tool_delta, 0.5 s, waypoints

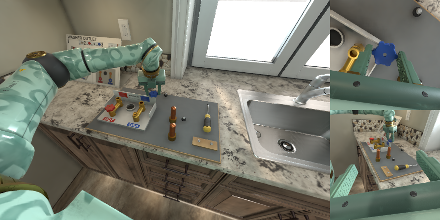R 376 206 63, -77 7 64, 59 -31 75, 110. L -57 354 494, -1 97 25, 100 0 7, 46. Base. Camera 472, 0 69 72, 100 0 0

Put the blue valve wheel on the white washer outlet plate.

R500500500 L415423497505499482490 B500500500
